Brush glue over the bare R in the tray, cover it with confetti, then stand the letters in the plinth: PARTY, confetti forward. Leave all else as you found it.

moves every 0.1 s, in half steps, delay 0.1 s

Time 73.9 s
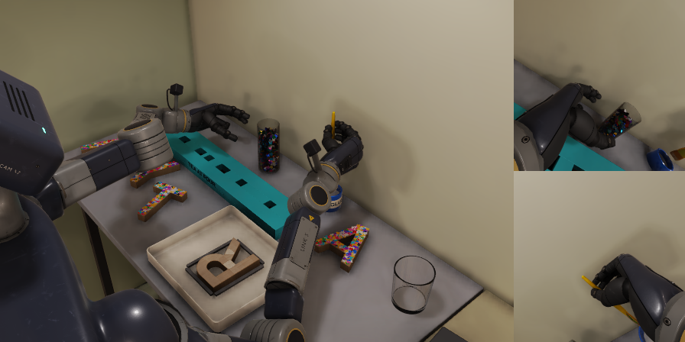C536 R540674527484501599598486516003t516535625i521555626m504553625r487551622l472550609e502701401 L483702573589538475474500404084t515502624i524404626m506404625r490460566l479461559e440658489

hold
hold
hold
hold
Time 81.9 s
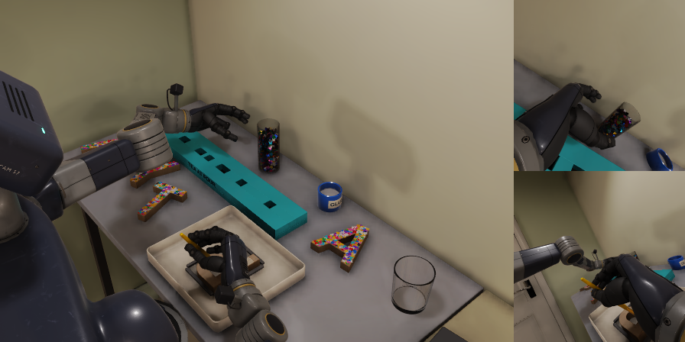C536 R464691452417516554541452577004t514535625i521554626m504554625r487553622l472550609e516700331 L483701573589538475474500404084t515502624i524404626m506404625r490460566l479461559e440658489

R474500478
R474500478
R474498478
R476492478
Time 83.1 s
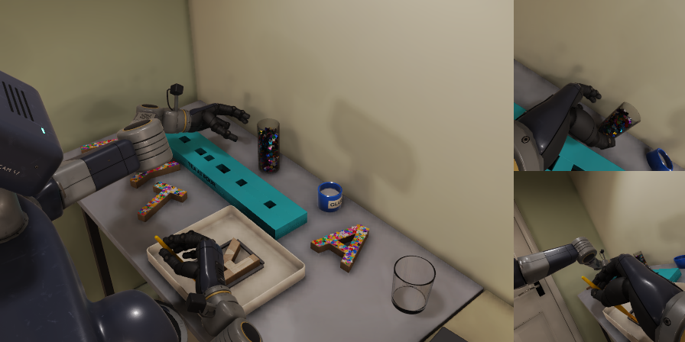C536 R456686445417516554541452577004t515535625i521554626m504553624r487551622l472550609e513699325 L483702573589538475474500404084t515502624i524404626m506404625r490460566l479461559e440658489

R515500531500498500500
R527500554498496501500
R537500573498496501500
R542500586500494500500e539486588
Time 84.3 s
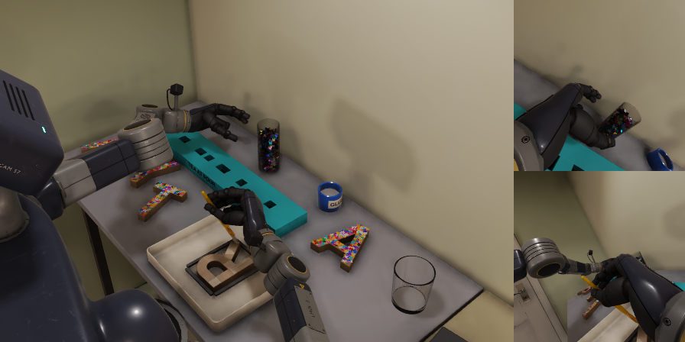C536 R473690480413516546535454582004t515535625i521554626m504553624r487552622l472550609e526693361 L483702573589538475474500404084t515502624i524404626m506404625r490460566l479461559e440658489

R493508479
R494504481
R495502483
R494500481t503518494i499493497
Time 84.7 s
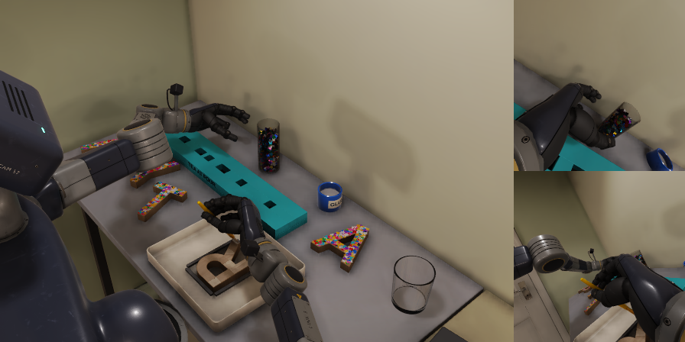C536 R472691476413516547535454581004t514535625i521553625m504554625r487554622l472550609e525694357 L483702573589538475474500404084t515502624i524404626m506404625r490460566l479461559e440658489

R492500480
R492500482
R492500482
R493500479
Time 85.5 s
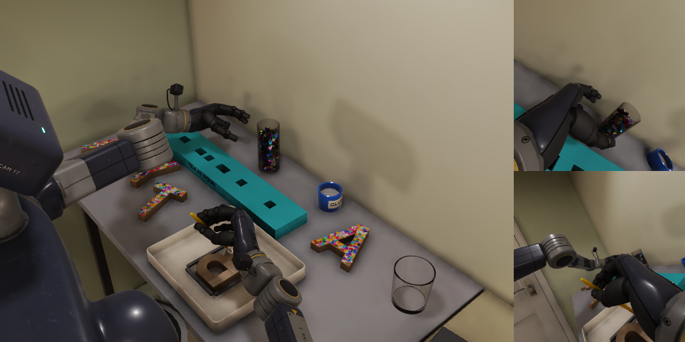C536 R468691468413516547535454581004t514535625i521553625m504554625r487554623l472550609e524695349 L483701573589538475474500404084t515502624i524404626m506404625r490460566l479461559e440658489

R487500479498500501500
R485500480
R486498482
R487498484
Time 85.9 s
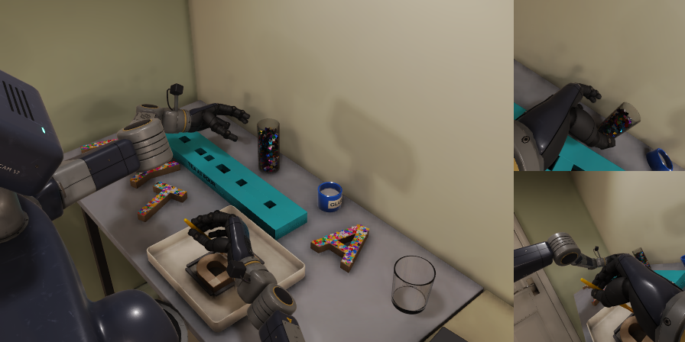C536 R466691464413516547535454582004t514535625i521553625m504554625r487554623l472550609e523696345 L483701573589538475474500404084t515502624i524404626m506404625r490460566l479461559e440658489

R487498484
R487492484
R488486486
R491476489
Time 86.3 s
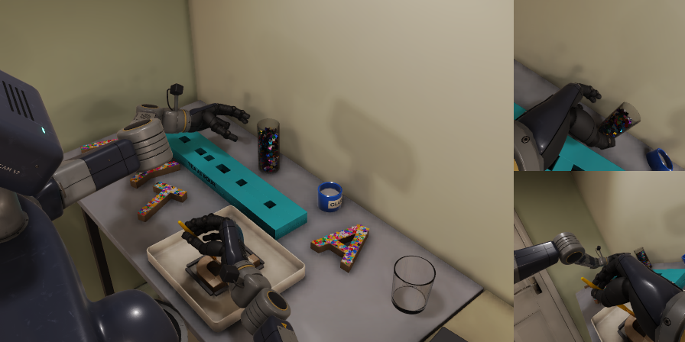C536 R463690461413516547535454582004t516535625i521555626m504553624r488551621l472550609e523696343 L483702573589538475474500404084t515502624i524404626m506404625r490460566l479461559e440658489

R495470493
R496480495
hold
R499498498
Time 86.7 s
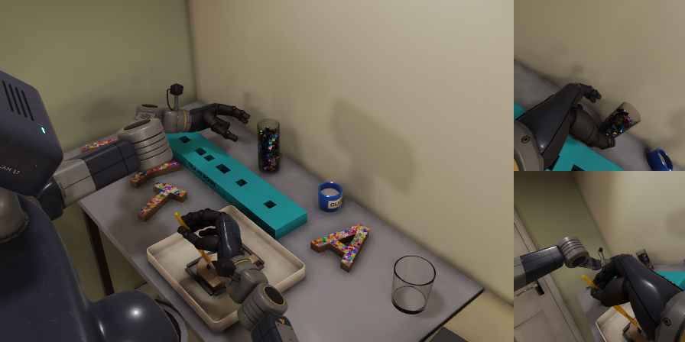C536 R462686460413517547535454582004t516535625i521555626m504553624r488551621l472550609e524694343 L483702573589538475474500404084t515502624i524404626m506404625r490460566l479461559e440658489

hold
R502498499
R516498496504504498500
R530500494506508498500
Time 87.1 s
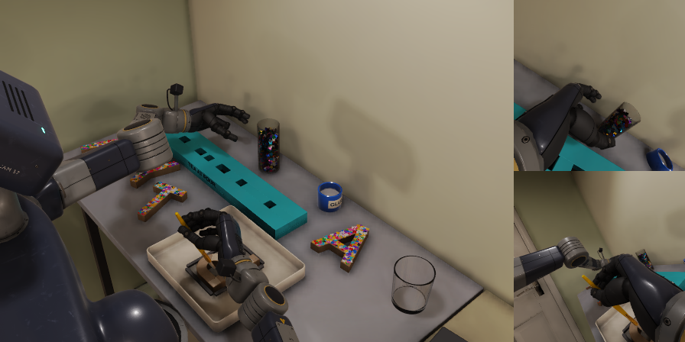C536 R464686460414516548536454581004t516535625i521555626m504553624r488551621l472550609e524694342 L483702573589538475474500404084t515502624i524404626m506404625r490460566l479461559e440658489

R538508493505512496500
R537516491505512496500
R519522488
R496524486502502499500
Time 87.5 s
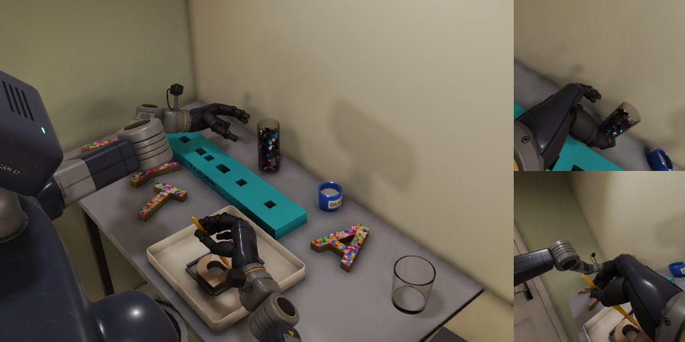C536 R471689458418517554541450577004t516535625i521555626m504553624r488551621l472550609e520696336 L483701573589538475474500404084t515502624i524404626m506404625r490460566l479461559e440658489

R482516483
R478508479
R478504479
R476500478
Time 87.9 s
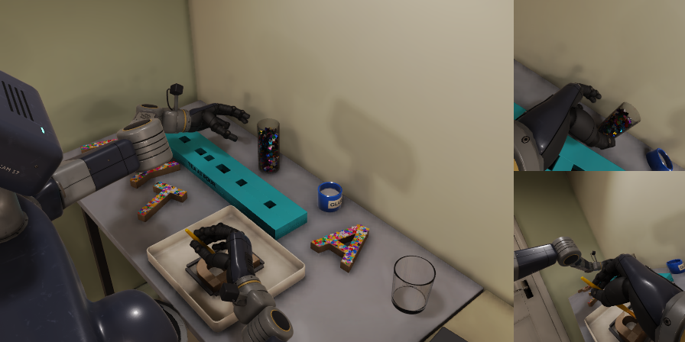C536 R467691454418516555541449576004t516535625i521554626m504554625r487552622l472550609e517699332 L483701573589538475474500404084t515502624i524404626m506404625r490460566l479461559e440658489

R474500478
R474500478
R474498478
R476496479
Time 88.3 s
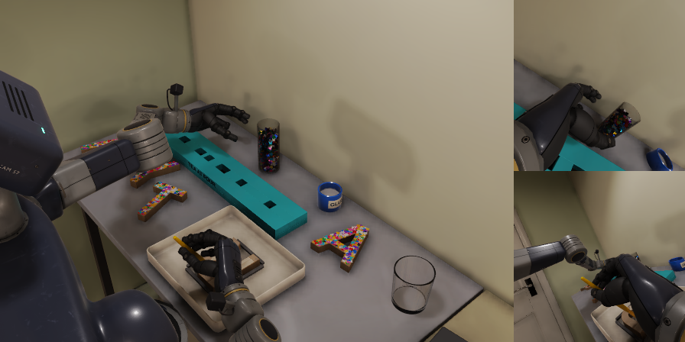C536 R462691450418516555541449576004t516535625i521554626m504554625r487553622l472550609e514701328 L483702573589538475474500404084t515502624i524404626m506404625r490460566l479461559e440658489

R480482484
R486468497
R491472532
R497486566t500517494i499490497
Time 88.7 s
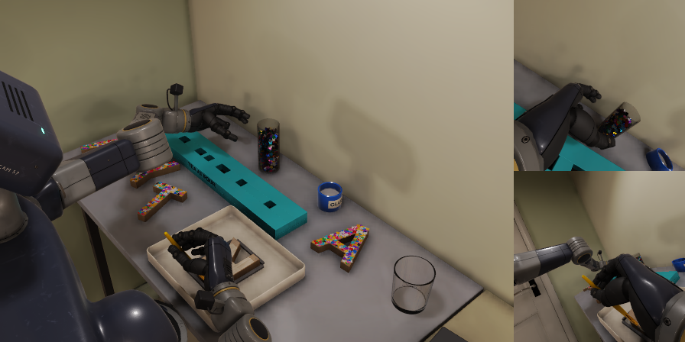C536 R459686451418517555541450576004t516536625i521555626m504553624r488550621l472550609e515700331 L483701573589538476474500404084t515502624i524404626m506404625r490460566l479461559e440658489

R500494584
R501500586
R499514561
R497524529
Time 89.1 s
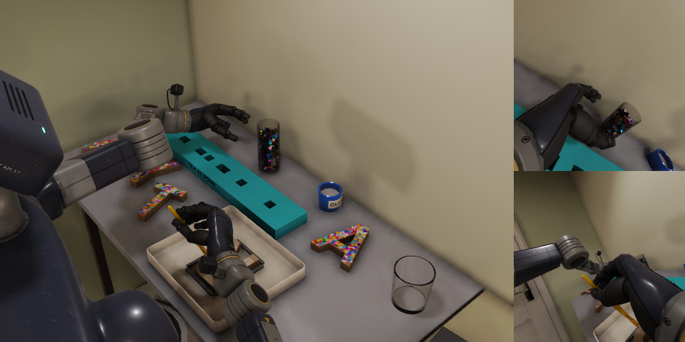C536 R459687468418517554540450577003t516536625i521555626m504553624r488550621l472550609e518703350 L483702573589538475474500404084t515502624i524404626m506404625r490460566l479461559e440658489

R494524500
R487518484500500500500
R487510479499494498500e497502488
R489506479500490500500e510488494
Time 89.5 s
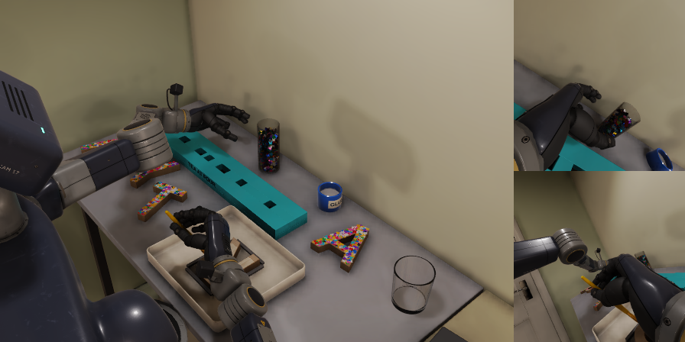C536 R456691467417517553539450577004t516535625i521554626m504554624r487552622l472550609e516706348 L483701573589538475474500404084t515502624i524404626m506404625r490460566l479461559e440658489

R491502478500488500500e520478496
R493498477500486500500e521474498
R495498478498486501500e521472498
R501500480498486501500
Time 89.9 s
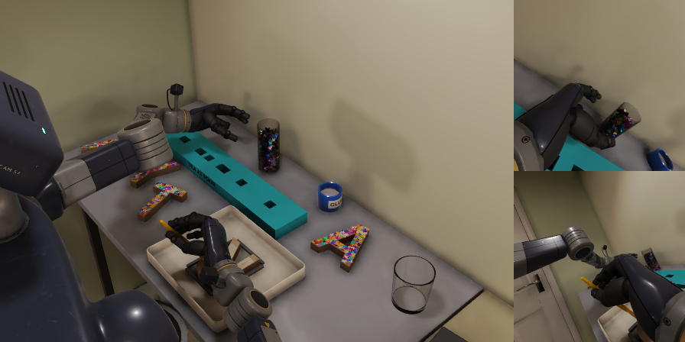C536 R455691462412517544531450581004t515535625i521554626m504554625r487553622l472550609e520701347 L483701573589538475474500404084t515502624i524404626m506404625r490460566l479461559e440658489

R503500481500486500500
R503500481500486500500
R506498482498484501500
R511498485498480501500
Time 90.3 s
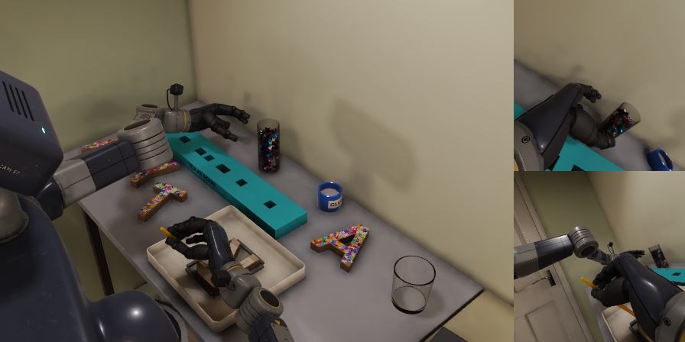C536 R456691458408517534522450584004t515535625i521554626m504554625r487553622l472550609e524694347 L483702573589538475474500404084t515502624i524404626m506404625r490460566l479461559e440658489

R512500488500478500500
R513500490501476502500
R515500489500476500500
R515498489500476500500
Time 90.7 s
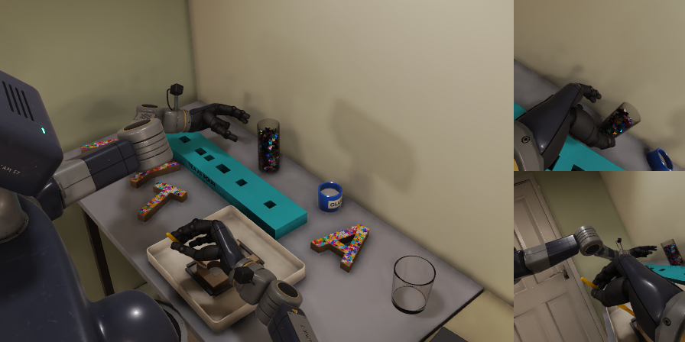C536 R459691455403517517507450586004t515535625i521554626m504554625r487553622l472550609e529686352 L483702573589538475474500404084t515502624i524404626m506404625r490460566l479461559e440658489

R515498489500476500500
R513500490500476500500
R512500488498476501500
R512500488500476500500
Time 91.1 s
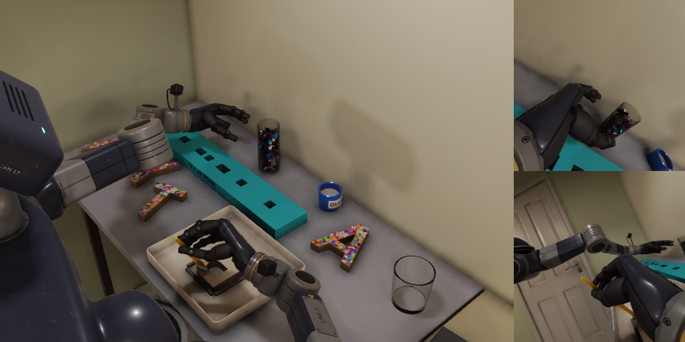C536 R462691452401516499491450586004t515535625i521554626m504554625r487553622l472550609e532681359 L483702573589538475474500404084t515502624i524404626m506404625r490460566l479461559e440658489

R513500490500478500500
R513500490500480500500
R514498486500484500500t501517494i500492497m501494497r501495498
R515498483499488498500
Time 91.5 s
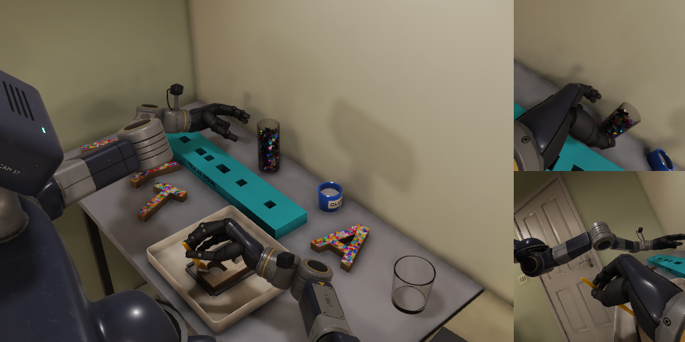C536 R466691449403516484478449583004t515535625i521554626m504554625r487553622l472550609e532678364 L483702573589538475474500404084t515502624i524404626m506404625r490460566l479461559e440658489

R517500482499490498500
R515500483498492501500
R515500483498494501500
R517500482500494500500
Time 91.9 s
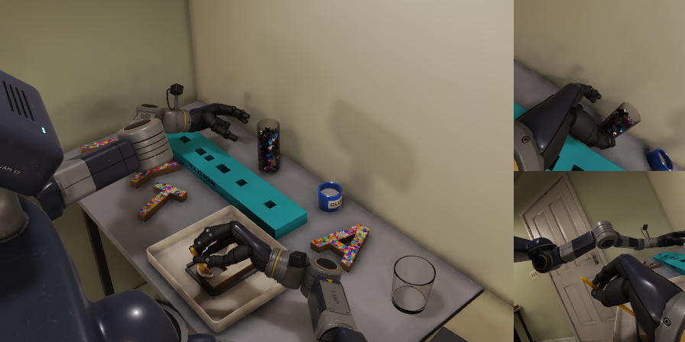C536 R469691446404517478472450582004t515535625i521554626m504554625r487553622l472550609e533676364 L483702573589538475474500404084t515502624i524404626m506404625r490460566l479461559e440658489

R517500482500494500500
R517498482500494500500
R515492483500494500500
R511484485
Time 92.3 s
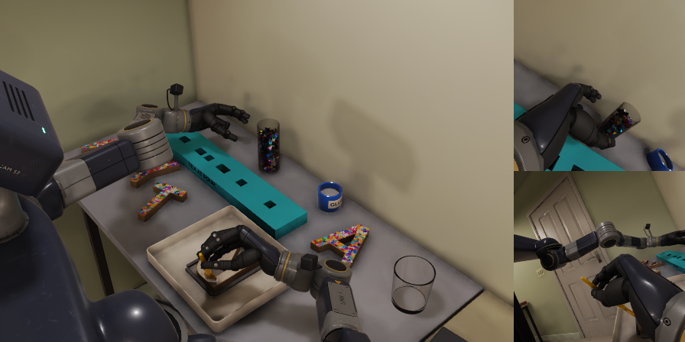C536 R473691442405517473469450581004t515535625i521554626m504554625r488552622l472550609e533675363 L483702573589538475474500404084t515502624i524404626m506404625r490460566l479461559e440658489

R506476489500498500500
R503470492
R500478496
hold
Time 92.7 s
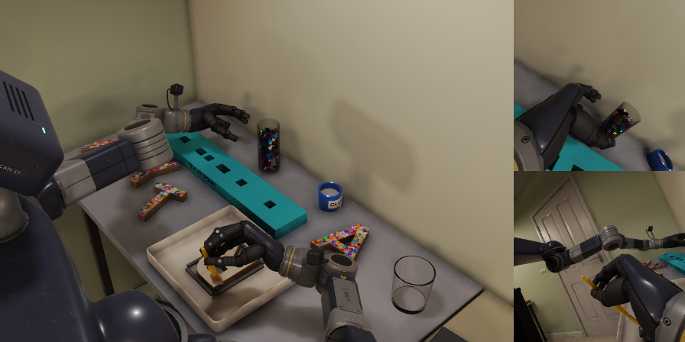C536 R474686441405517473468450580004t516535625i521555626m505553624r488551621l472550609e534672361 L483701573589538475474500404084t515502624i524404626m506404625r490460566l479461559e440658489

hold
hold
R501500513
R505500533
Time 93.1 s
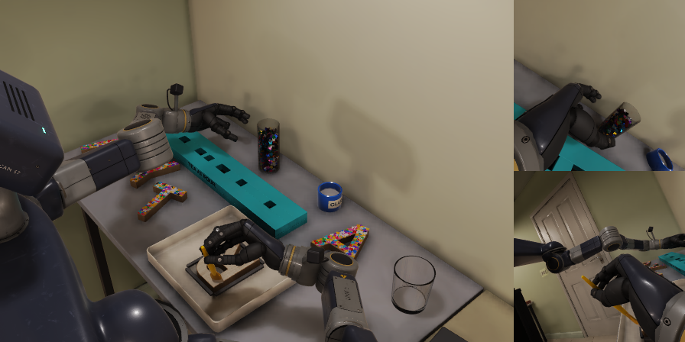C536 R475686442405517473468450580004t516535625i521555626m505553624r488551621l472550609e534673363 L483701573589538475474500404084t515502624i524404626m506404625r490460566l479461559e440658489

R508500557498498501500
R513500579
R515498593498500501500
R516498597
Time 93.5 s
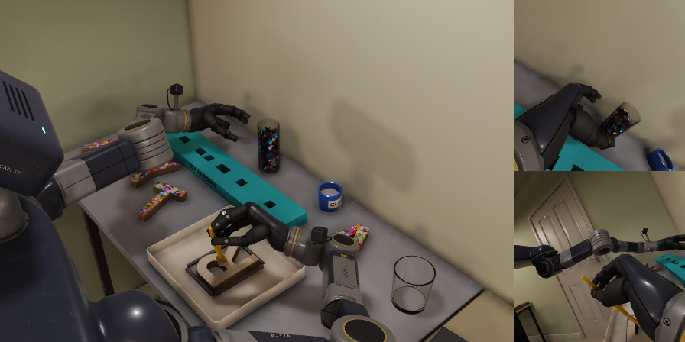C536 R478686459405516471467451581004t516535625i521555626m505553624r488551621l472550609e530673380 L483702573589538476474500404084t515502624i524404626m506404625r490460566l479461559e440658489

R515498593498500501500
R514500585
R508514557498500501500
R504526524
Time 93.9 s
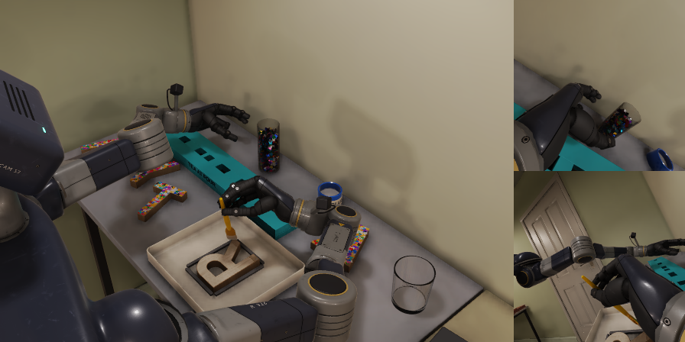C536 R481687477406515471467452581004t516535625i521555626m505553624r488551621l472550609e519674400 L483702573589538476474500404084t515502624i524404626m506404625r490460566l479461559e440658489

R507524497
R510514483
R509510481
R508506484
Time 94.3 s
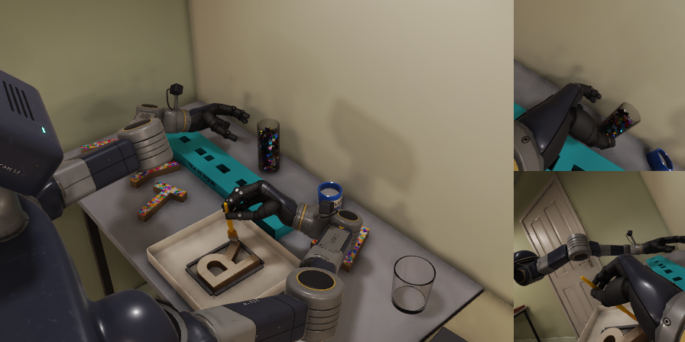C536 R483691475405514471468451581004t516535625i521554626m505554624r488552622l472550609e518677401 L483701573589538475474500404084t515502624i524404626m506404625r490460566l479461559e440658489

R507504486
R508502488
R508500488
R507500486
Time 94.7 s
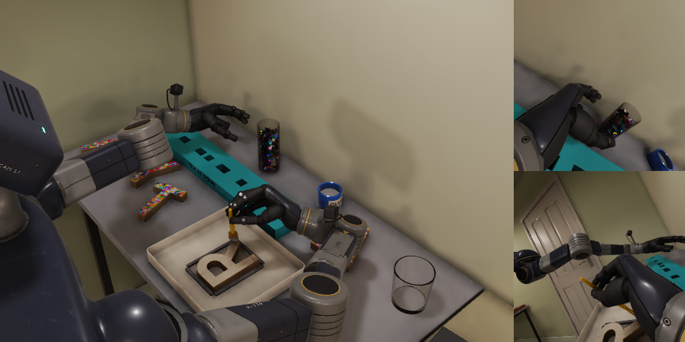C536 R485691473405514471468451581004t515535625i521554626m505554625r487553623l472550609e520677399 L483702573589538475474500404084t515502624i524404626m506404625r490460566l479461559e440658489

R506500484
R507498486
R508496488
R507490486
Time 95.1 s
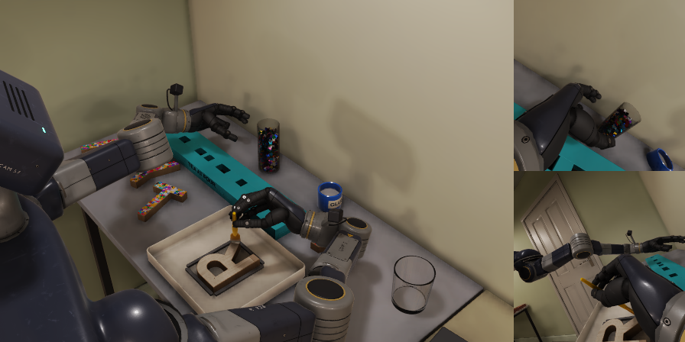C536 R487691471405515471468451581004t515535625i521554626m505554625r487553623l472550609e521677397 L483702573589538475474500404084t515502624i524404626m506404625r490460566l479461559e440658489

R510476483
R515468479
R519484477t500518494m500496498
R522508476
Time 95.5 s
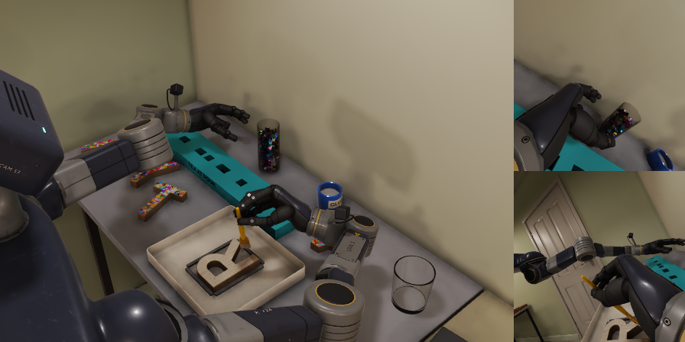C536 R490687467405515471468452581004t516535625i521555626m505553624r488551621l472550609e525674392 L483701573589538475474500404084t515502624i524404626m506404625r490460566l479461559e440658489

R519520477
R512520478
R508514482
R506508484499500498500
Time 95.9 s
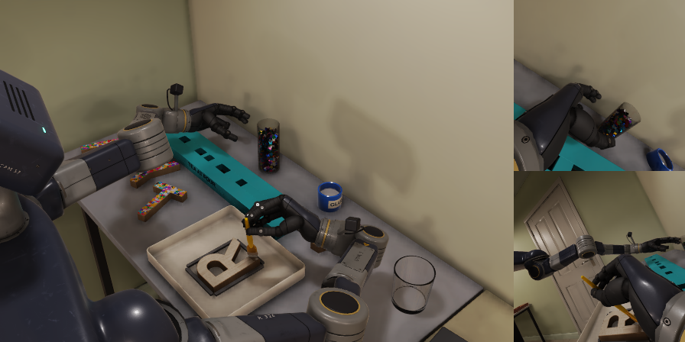C536 R493691463405514471468451581004t516536625i522555626m504554625r488552622l472550609e525676390 L483701573589538475474500404084t515502624i524404626m506404625r490460566l479461559e440658489

R507506486
R508502488
R506502489
R506500489
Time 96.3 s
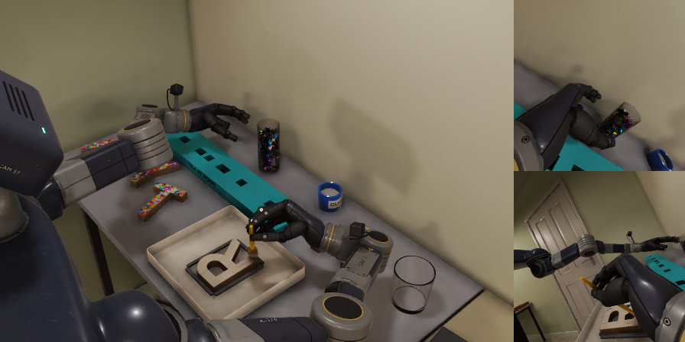C536 R495691461405515471468452581004t515535625i521554626m504554625r487554623l472550609e526676387 L483702573589538475474500404084t515502624i524404626m506404625r490460566l479461559e440658489

R505500487
R507498486
R507496486
R506492489e504490498
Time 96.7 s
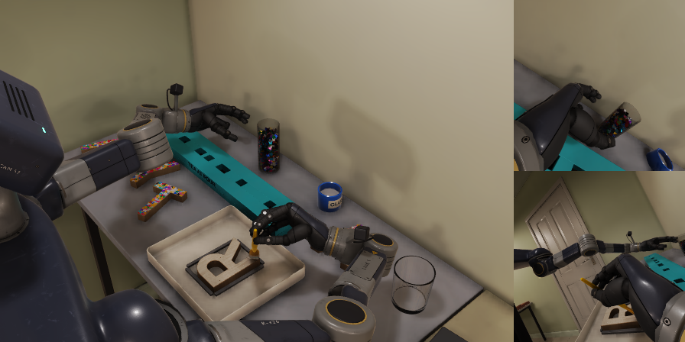C536 R497691458405515471468452581004t515535625i521554626m504554625r487554623l472550609e527676385 L483702573589538475474500404084t515502624i524404626m506404625r490460566l479461559e440658489

R504480490
R502466490
R501460493
R502464495
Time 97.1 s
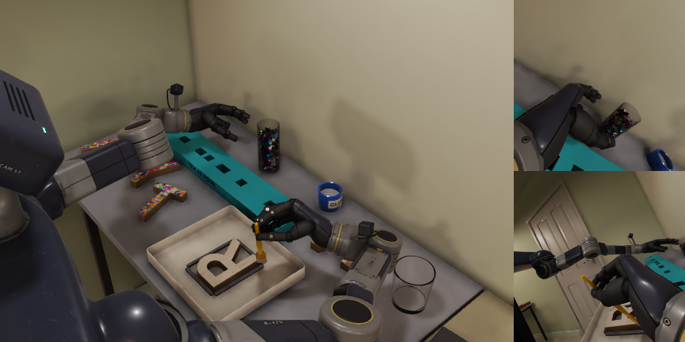C536 R498685457405515471467452582004t516536625i521555626m504554625r488551622l472550609e529672383 L483701573589538475474500404084t515502624i524404626m506404625r490460566l479461559e440658489

R500478496
hold
hold
hold
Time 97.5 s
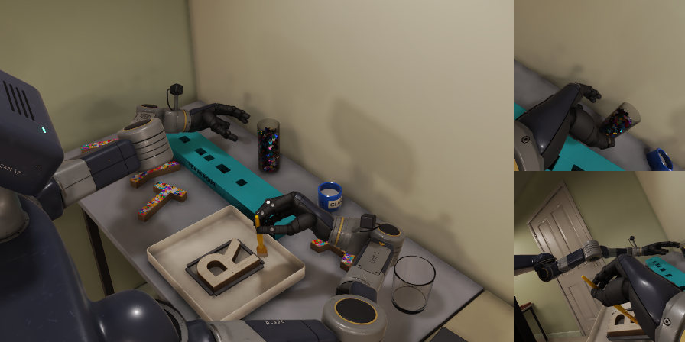C536 R498683457405515471467452582004t516536625i521555626m504554625r488551622l472550609e530671382 L483702573589538475474500404084t515502624i524404626m506404625r490460566l479461559e440658489

R506486493501508502500
R515472489501516502500
R524460486500524504500
R532456483499530507500
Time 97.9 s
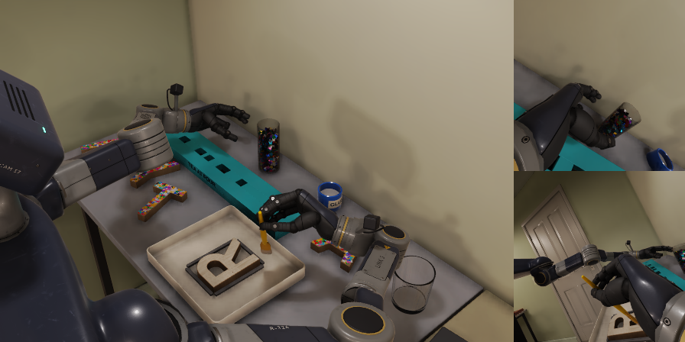C536 R502677456403513482478452585004t516536625i521555626m504554625r488551622l472550609e533669373 L483702573589538475474500404084t515502624i524404626m506404625r490460566l479461559e440658489

R536460483499534507500
R537468485497536508500
R537476485495536509500
R536480487497534508500i499490496e500496437
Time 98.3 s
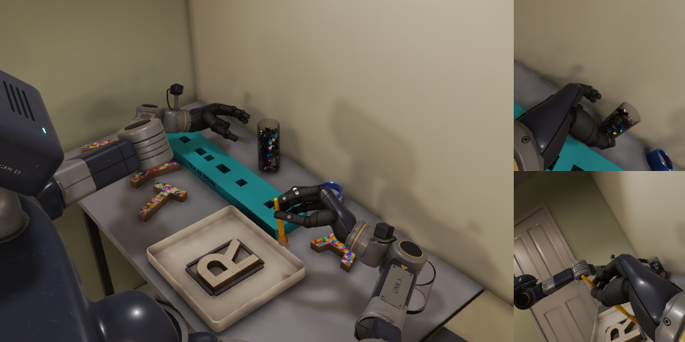C536 R510670453401507508504453588004t516536625i521555626m504554625r488551622l472550609e535668356 L483701573589538475474500404084t515502624i524404626m506404625r490460566l479461559e440658489

R534482488497534508500
R535484490494534507500
R535486490494534507500
R533488491495534509500
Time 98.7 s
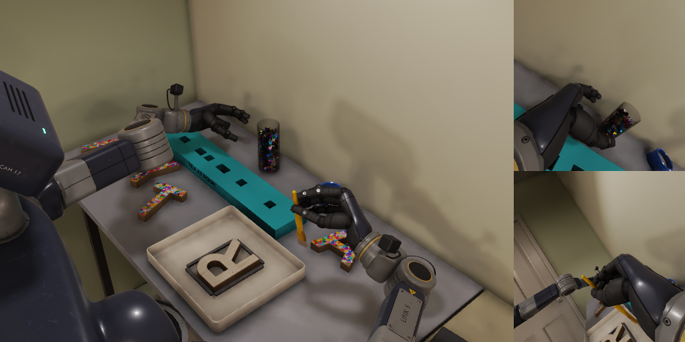C536 R518666452406503534529457586004t516536625i521555626m504554625r488551622l472550609e534667342 L483701573589538475474500404084t515502624i524404626m506404625r490460566l479461559e440658489

R533490491495534509500
R533492491494534507500
R531492491494534507500
R532492493494536507500
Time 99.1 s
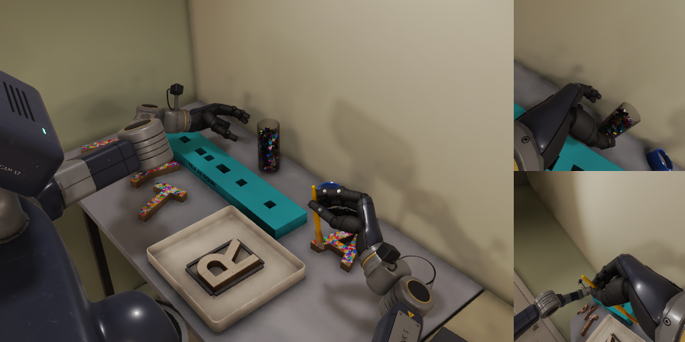C536 R527665452418499557553464576004t516536625i521555626m504554625r488551622l472550609e530669331 L483701573589538475474500404084t515502624i524404626m506404625r490460566l479461559e440658489

R532492493494536507500
R532492493494534507500
R532492493494534507500
R531494496494534507500
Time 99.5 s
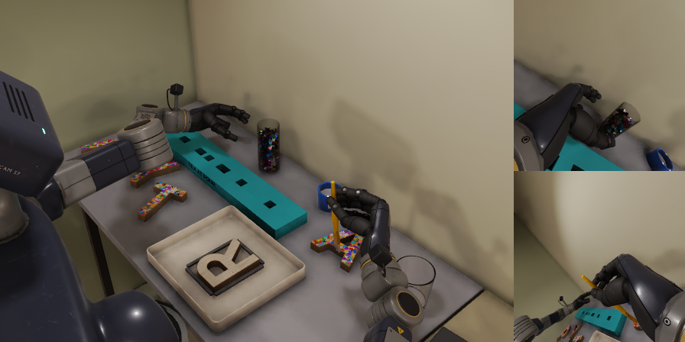C536 R535663451436498577574470561004t516536625i521555626m504554625r488551622l472550609e526672323 L483701573589538475474500404084t515502624i524404626m506404625r490460566l479461559e440658489

R531494496494534507500
R531496496494534507500
R531496496494534507500
R531496496494534507500
